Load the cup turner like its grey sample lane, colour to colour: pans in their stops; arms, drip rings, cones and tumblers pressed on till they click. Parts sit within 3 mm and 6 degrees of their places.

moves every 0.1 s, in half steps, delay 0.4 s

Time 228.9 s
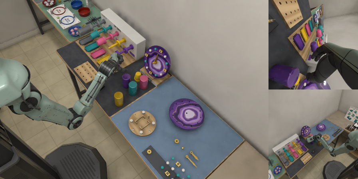C556 R491770480559577525461500592059t519517648i531595650m508596650r487548580e422770389

R554528508494528531500
R535532506496520522500
R516534505497510510500
R503528502
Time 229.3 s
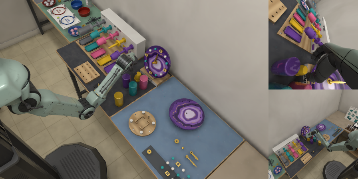C556 R507776481536593506486499599059t519517648i531595650m508596650r487548580e438761398

R499512502
R498502499501500498500
hold
hold
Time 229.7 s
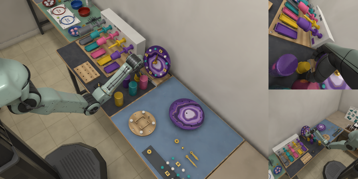C556 R512782481526597500496501600059t519517648i531595650m508596650r487548580e442757400

hold
R500516500
R500532500500502500500
R500548500
R500554503
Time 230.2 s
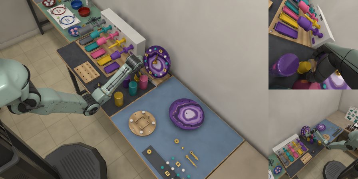C556 R512783481526596501496500600059t519517648i531595650m508596650r487548580e441758400

R499546502
R498532499
R500516500
hold
